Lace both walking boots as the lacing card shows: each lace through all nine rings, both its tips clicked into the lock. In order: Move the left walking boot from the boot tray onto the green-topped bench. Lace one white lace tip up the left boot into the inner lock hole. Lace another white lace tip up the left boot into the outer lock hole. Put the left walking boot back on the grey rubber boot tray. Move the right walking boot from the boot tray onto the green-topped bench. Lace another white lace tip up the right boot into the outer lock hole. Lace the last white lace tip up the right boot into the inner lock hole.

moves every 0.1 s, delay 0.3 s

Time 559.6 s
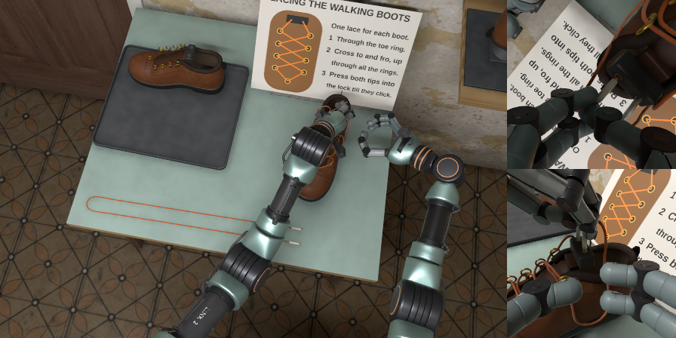C568 R574801396430532564565491575012t500485629i512514631m488514630e586790284 L558798408543560568421561496000t500498642i512497645m488501645e496801309

hold
hold
hold
hold
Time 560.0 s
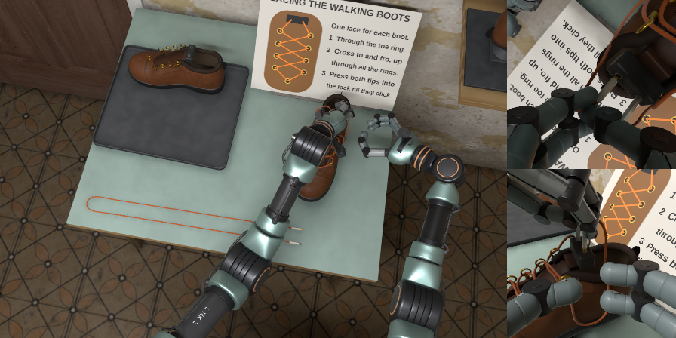C568 R574801396430532564565491575012t500485629i512514631m488514630e586790284 L558798408543560568421561496000t500498642i512497645m488501645e496801309

hold
L498500499
L498499499
L498497499
L498495499
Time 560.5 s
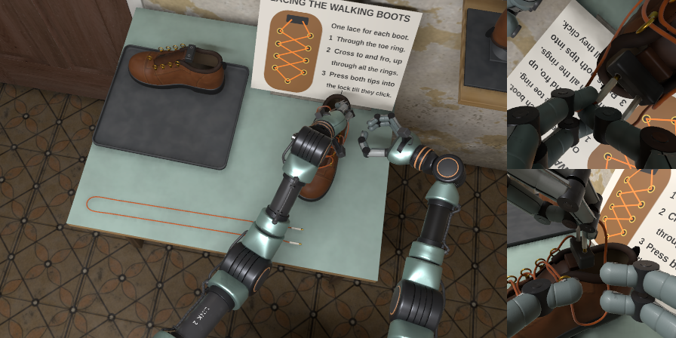C568 R574801396430532564565491575012t500485629i512514631m488514630e586790284 L558798408542560568421561496000t500498642i512497645m488501645e496801309

L498494498
L499493498
Lt500485490i500513493m500514492
L500497499t500490494i500509496m500509495
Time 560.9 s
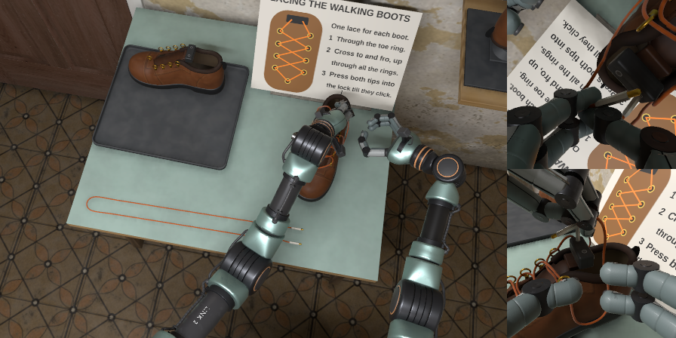C568 R574801396430532564565491575012t500485629i512514631m488514630e586790284 L558797408542560568421561495000t500498642i512500644m488502645e496800309

L499498499t500494497i500504498m500506497
hold
hold
hold
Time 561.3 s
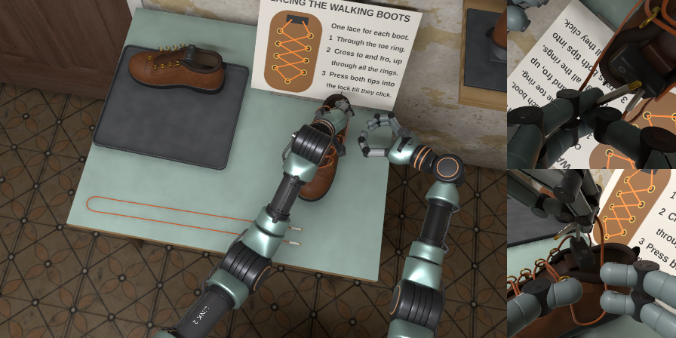C568 R574801396430532564565491575012t500485629i512514631m488514630e586790284 L558795408542560568421561495000t500498642i512501644m488500645e496799310

hold
hold
L500498499
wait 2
L499499499
hold
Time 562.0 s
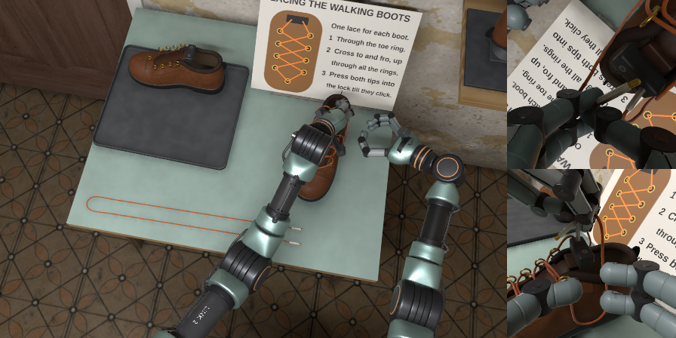C568 R574801396430532564565491575012t500485629i512514631m488514630e586790284 L558795408542560568421561495000t500499643i512501644m488500645e496799310

hold
hold
hold
hold
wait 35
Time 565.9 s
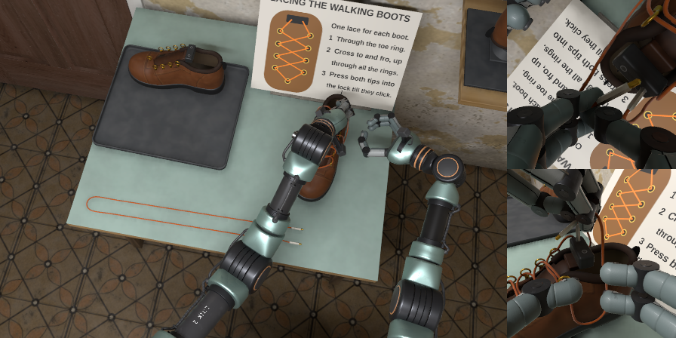C568 R574801396430532564565491575012t500485629i512514631m488514630e586790284 L558795408542560568421561495000t500499643i512501644m488500645e496799310

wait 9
R498498497498500503500t500501500i500499500 L499497499
R498497497495501506500 L499495499
R497496496491502511500 L499492499
R496495495488502515500 L500490498500501500500
R496495494486503517500 L501488497500502500500
R496494494485504518500 L502488497499504499500
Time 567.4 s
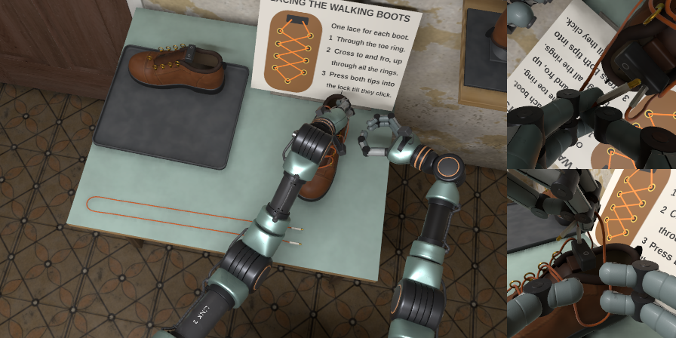C568 R573800396429530564566498575011t500485629i512514631m488514630e587789284 L558794408542560568421561495000t500499643i512501644m488500645e496799310

R495496493484504518500 L503488497499505499500
R495495494484503519500 L503488496499506500500
R495496494484502519500 L503490495499506500500
R496494494484502519500 L503491496499505500500
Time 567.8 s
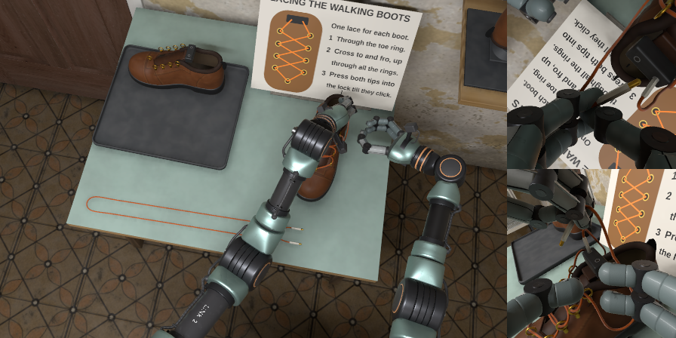C568 R572798395424523562565534568011t500486629i512513631m488514630e587788284 L559789407546560565421561499000t500499643i512501644m488500645e495795312

R495495493484502518500 L501495498
R495495493484502519500 L500496499
R495495493484503519500
R495495494484503519500
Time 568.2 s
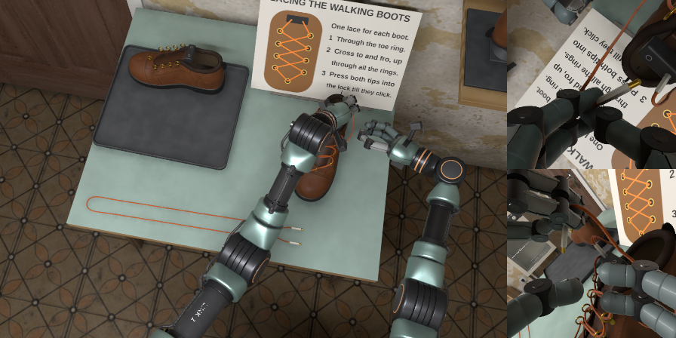C568 R570797394421514560553565555011t500486629i512513631m488514630e587789284 L561786406550561561421561503000t500499643i512501644m488500645e495792313

R494495493484503519500
R495494494485503519500
R495495494485503519500
R495495495484503519500
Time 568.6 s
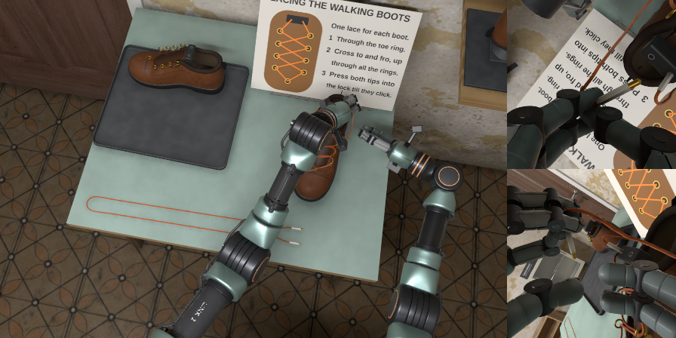C568 R569795392421506561536585538011t500486629i512513631m488514630e587796282 L561786406550562561421561503000t500499643i512501644m488500645e495791313

R495496495485502518500
R494495496486502517500
R492496499489502513500
R490496502493501509500
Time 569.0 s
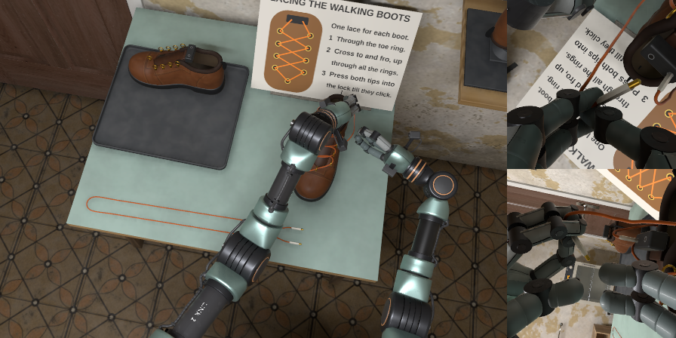C568 R567793391423498564511598517011t500486629i512513631m488514630e585806279 L561786406550562561421561503000t500499643i512501644m488500645e495791313

R488496506496501505500
R487497508
R487497508
R489498507
